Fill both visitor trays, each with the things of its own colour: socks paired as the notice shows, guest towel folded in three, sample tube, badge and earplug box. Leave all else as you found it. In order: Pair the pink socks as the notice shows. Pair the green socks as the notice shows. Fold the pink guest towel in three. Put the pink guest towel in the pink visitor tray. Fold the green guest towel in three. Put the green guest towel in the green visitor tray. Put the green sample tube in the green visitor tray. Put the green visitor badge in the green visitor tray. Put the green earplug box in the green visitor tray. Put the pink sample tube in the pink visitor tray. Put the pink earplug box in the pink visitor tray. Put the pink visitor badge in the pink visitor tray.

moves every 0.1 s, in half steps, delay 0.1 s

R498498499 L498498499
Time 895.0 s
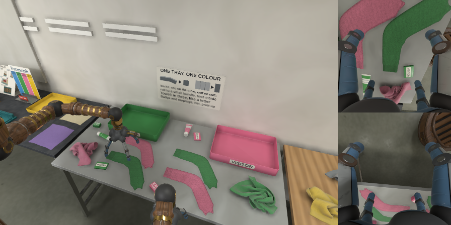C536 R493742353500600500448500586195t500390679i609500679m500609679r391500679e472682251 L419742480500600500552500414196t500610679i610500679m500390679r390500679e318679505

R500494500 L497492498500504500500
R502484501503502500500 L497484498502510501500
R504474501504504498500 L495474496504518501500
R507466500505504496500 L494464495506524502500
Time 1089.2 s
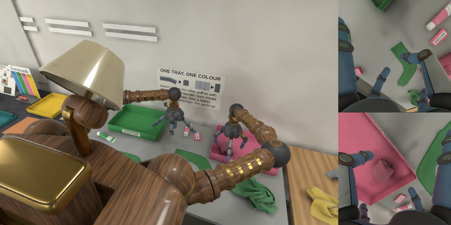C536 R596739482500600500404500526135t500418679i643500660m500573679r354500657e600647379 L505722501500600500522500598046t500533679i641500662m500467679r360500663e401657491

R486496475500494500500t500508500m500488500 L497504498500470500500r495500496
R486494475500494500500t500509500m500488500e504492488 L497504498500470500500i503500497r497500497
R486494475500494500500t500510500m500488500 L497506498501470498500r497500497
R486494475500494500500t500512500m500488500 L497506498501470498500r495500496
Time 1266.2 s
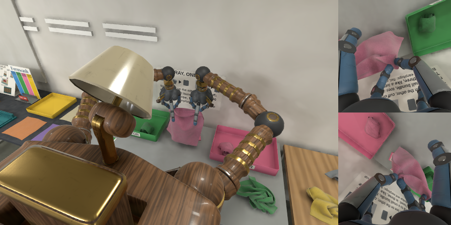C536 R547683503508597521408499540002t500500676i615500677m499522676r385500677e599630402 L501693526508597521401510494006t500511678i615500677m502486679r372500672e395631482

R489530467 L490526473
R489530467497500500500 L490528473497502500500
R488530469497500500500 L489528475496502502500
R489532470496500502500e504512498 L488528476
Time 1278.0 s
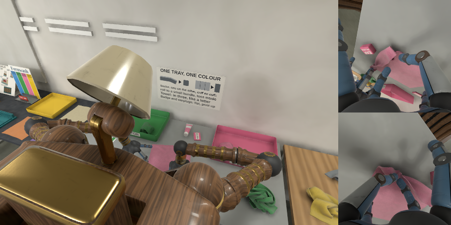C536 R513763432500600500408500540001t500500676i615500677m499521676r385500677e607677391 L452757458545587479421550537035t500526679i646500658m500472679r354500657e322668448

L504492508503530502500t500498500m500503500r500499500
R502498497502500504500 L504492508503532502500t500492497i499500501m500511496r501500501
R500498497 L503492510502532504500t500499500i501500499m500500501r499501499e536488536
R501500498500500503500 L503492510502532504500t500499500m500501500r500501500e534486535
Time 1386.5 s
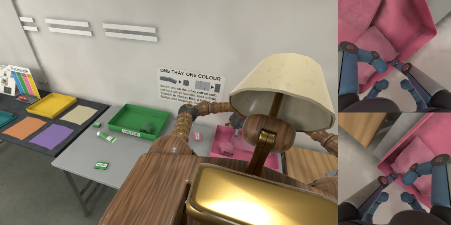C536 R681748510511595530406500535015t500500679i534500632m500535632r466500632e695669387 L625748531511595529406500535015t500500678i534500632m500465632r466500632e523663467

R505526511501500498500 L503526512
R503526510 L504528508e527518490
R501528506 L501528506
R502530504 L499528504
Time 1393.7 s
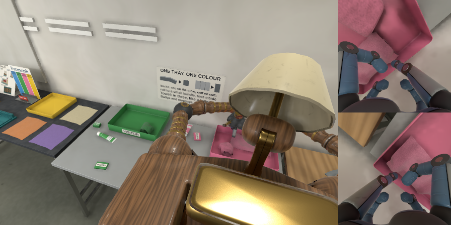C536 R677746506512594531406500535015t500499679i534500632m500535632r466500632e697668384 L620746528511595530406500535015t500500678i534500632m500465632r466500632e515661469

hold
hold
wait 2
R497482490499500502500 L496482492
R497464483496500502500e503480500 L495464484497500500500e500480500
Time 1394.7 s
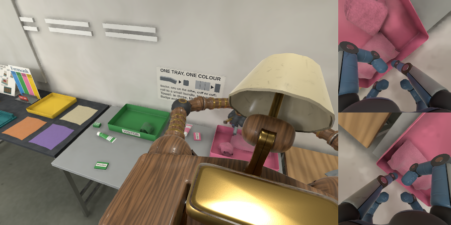C536 R677735501511595528406500535015t500499679i534500632m500535632r466500632e700661381 L619735523511595528407500536015t500500678i534500632m500465632r466500632e512654470

R491448434492500504500e522472469 L484448434492500501500e486474502
R487466422490500503500e524484463 L479468423490500503500e482486502
R486482413490500503500e525492462 L477484416492500504500e477490501
R483492411492500504500e525498452 L474494412492500504500e484494501
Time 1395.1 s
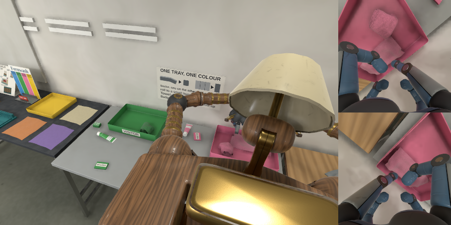C536 R675724487509597523406500535015t500499679i534500632m500535632r466500632e706654372 L615724509510597523407501536015t500500678i534500632m500465632r466500632e506647470

R481496410492500504500e524500453 L474498412490500503500e484498501
R483496411490500503500e523498458 L476496414490500503500e487500501
R483498411490500503500e520500455 L476496414492500504500e487504501
R483498411492500504500e520502452 L476498411492500504500e490500500
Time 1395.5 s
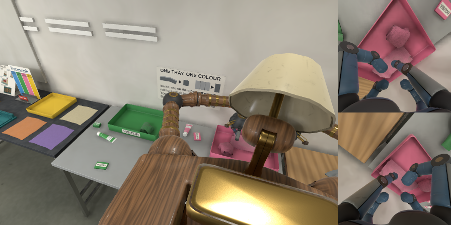C536 R672723467507598518406500535015t500499679i534500632m500535632r466500632e712653360 L610723490507598518407500536015t500500678i534500632m500465632r466500632e501645470

R483496411492500504500e517502453 L476498411490500503500e490500500
R484496409490500503500e516500455 L474498412490500503500e490502500
R481496410490500503500e512498452 L474498412490500503500e497504500
R481496410490500503500e514500453 L476498414492500504500e497502500
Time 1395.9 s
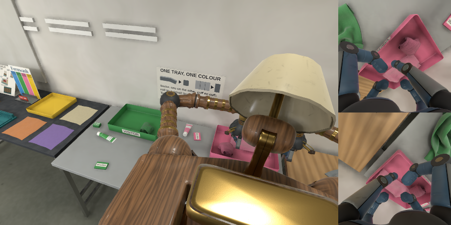C536 R668722447505599513406500535015t500499679i534500632m500535632r466500632e717652347 L605722471506599514407500536015t500500678i534500632m500465632r466500632e497644470

R483496411e512502452 L477498412493500503500e500502500
R483496411492500504500e510500448 L476498411492500501500e500506500
R483496411490500503500e507500449 L474498412490500503500e504510501
R483496411490500503500e507500449 L476498414492500504500e506508502
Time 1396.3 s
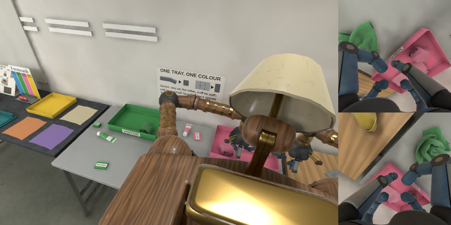C536 R665722427503600509406500535015t500499679i534500632m500535632r466500632e720652334 L600722452504600509407501536015t500500678i534500632m500465632r466500632e496644470

R483496411492500504500e509498447 L476498414492500504500e513502499
R483496411492500504500e504498446 L476498414492500504500e512504501
R485498422493500503500e502500452 L479498423493500503500e512508501
R487498436493500503500e501500461 L482498436493500503500e512504501
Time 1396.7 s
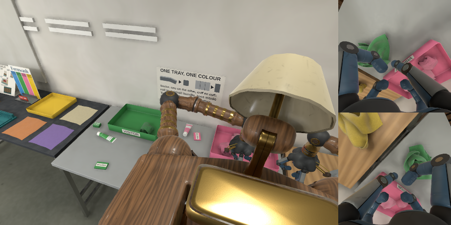C536 R661721408501600504407499535015t500499679i534500632m500535632r466500632e721651321 L595722433502600504406500535015t500500678i534500632m500465632r466500632e498644470

R489498450 L485498452
R491498464494500501500 L490498466496500502500
R494498481 L494500481
hold
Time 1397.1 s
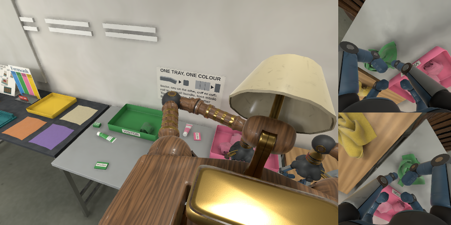C536 R659721396500600501407500535015t500499679i534500632m500535632r466500632e721651313 L592721421500600501406500535015t500500678i534500632m500465632r466500632e500644470

hold
hold
hold
hold
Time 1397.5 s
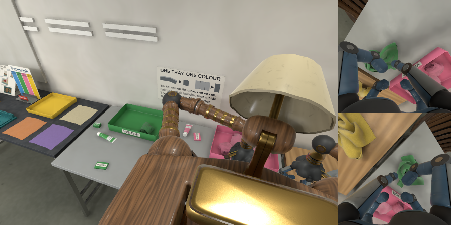C536 R659721396500600500407500536015t500499679i534500632m500535632r466500632e721651312 L592722421500600501406500535015t500500678i534500632m500465632r466500632e501645470

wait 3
Lt500506503i502500506m500499505r498500506
Lt500532511i521500529m500489525r479500529
Lt500571511i560500544m500460544r440500544
Lt500586503i597500525m500440541r403500525
Lt500579490i591500499m500441523r409500499
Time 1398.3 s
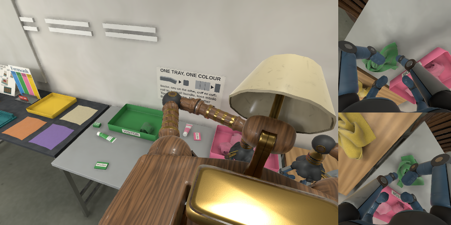C536 R659721396500600500407500536015t500499679i534500632m500535632r466500632e721651313 L592722421500600501406500535057t500531689i552500661m500455657r448500661e501645470

Li556500484r444500484
Lt500521492i522500486r478500486
Lt500507497i507500494m500491498r493500494
hold
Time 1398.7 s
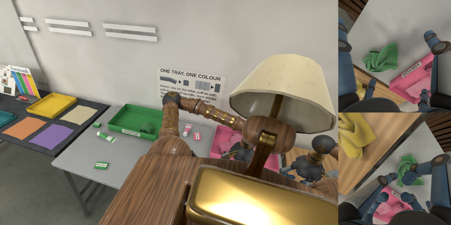C536 R659721396500600500407500536015t500499679i534500632m500535632r466500632e721651313 L592722421500600501406500535192t500608680i643500661m500397680r357500661e501645470

Li503500497m500495499r495500496
Li505500496
Rt500495503i502500506m500501505r498500506 Lt500499500r498500498
Rt500468510i521500530m500511525r480500530
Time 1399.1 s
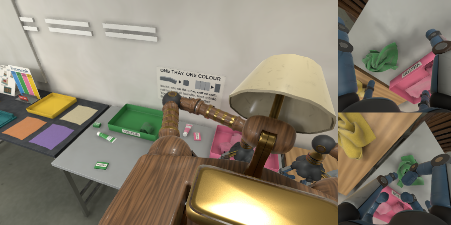C536 R659721396500600500407500536015t500499679i534500632m500535632r466500632e721651313 L592722421500600501406500535196t500611679i642500661m500390679r355500658e501645470

Rt500429511i561500544m500540545r437500543
Rt500413502i599500524m500560541r407500528
Rt500421490m500559523r414500502
Rt500454488i552500486m500536505r448500486
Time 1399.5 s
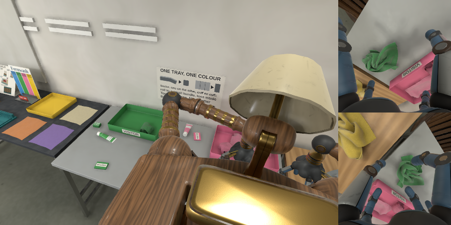C536 R659721396500600500407500536112t500436691i588500677m500568675r412500676e721651313 L592722421500600501406500535196t500610679i645500659m500390679r354500658e501645470

Ri519500489r479500488
Ri510500493m500509498r490500493
Ri508500494r493500494
Rr495500496
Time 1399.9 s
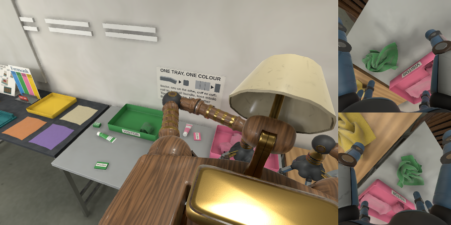C536 R659721396500600500407500536193t500391679i640500662m500604680r359500662e721651313 L592722421500600501406500535196t500610679i645500659m500390679r354500658e501645470

Rt500499500
Rt500509500m500494500 L498500499t500494500i501500499m500506500
Rt500513500m500488500 L498502499t500488500m500511500
Rm500488500 L498506499498496499500t500488500m500512500
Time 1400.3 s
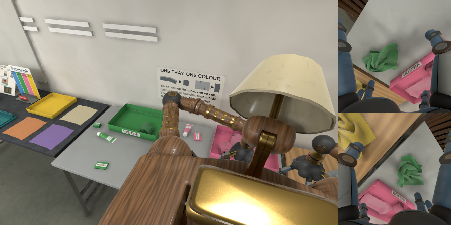C536 R659721396500600500407500536195t500392679i646500658m500608679r354500658e721651313 L592722421500600501406500535196t500609679i645500659m500392679r354500658e501645470

R497500500t500508500m500488500 L500510500498494499500t500490500i502500498m500511500
R496500502t500505500m500488500 L500510500500494500500t500494500m500511500
Rt500505500m500488500 L498510499500494500500t500495500m500511500
R497498500t500505500m500488500 L500512497500494500500t500495500m500511500
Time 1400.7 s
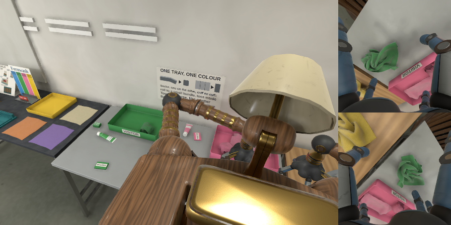C536 R659721396500600500407500536166t500406679i646500658m500592679r354500658e721651313 L592724421500600500405500532169t500594679i643500660m500406679r354500658e501646470

Rt500507500m500488500 L501514498500494500500t500494500m500511500
R496500502t500508500m500488500 L500512500501494498500t500492500m500512500
Rt500509500m500488500 L500510500501492498500t500492500m500512500
Rt500508500m500488500 L498512499500492500500t500492500m500512500
